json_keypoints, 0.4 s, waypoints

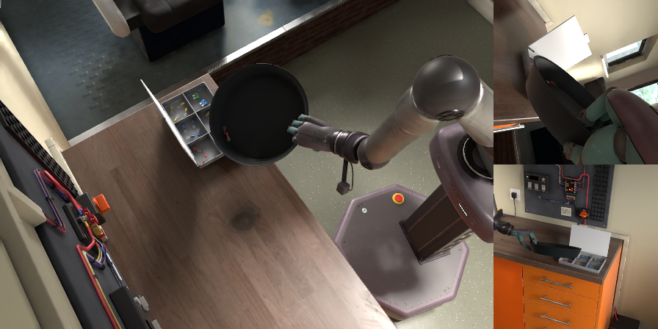R 418 -250 122, 4 -58 -82, 83 -44 35, 0, tips 15 37 123, 21 51 126, 4 50 123, -11 50 120, -26 53 109. Camera 729 259 1247, -13 -39 -91, -94 33 -1
{"arm": {"points": [413.9, -181.1, 220.1, 410.1, -246.1, 118.8, 426.7, -254.8, 125.7], "thumb": [15.0, 36.9, 122.9], "index": [21.5, 50.9, 125.8], "middle": [4.4, 49.8, 123.5], "ring": [-10.9, 49.6, 120.1], "little": [-26.4, 53.2, 108.9]}}

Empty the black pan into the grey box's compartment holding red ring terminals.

{"arm": {"points": [478.7, -188.3, 231.9, 454.5, -264.4, 141.7, 471.8, -273.2, 146.7], "thumb": [13.8, 62.2, 111.1], "index": [20.0, 39.1, 120.3], "middle": [4.6, 44.8, 120.5], "ring": [-10.9, 41.3, 114.3], "little": [-26.2, 51.6, 108.6]}}
